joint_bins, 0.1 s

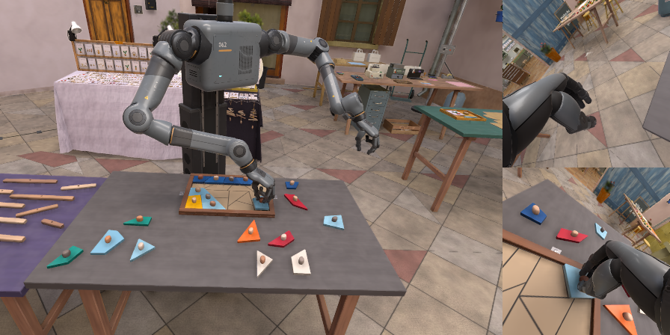R joints 7 44 -57 111 10 -44 32, 431 -89 46, 0 -1 -100, 81 59 -1, 9, tips 16 30 124, 24 55 125, 6 55 124, -13 42 57. L joints 20 87 -59 106 26 -36 82, 533 439 150, 1 0 -100, -95 -30 -1, 27, tips 17 -25 124, 25 -69 125, 6 -68 124, -13 -40 66. Torso joints 708. Base. Camera 1042 -734 674, -64 60 -49, 66 75 6

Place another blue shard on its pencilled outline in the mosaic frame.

129 126 127 125 128 129 128 0 128 128 128 128 128 128 128 128 128 128 128 128 128 128 128 128 128 128 128 72 128 128 128 128 128 128 128 128 128 128 128 128 128 128 128 128
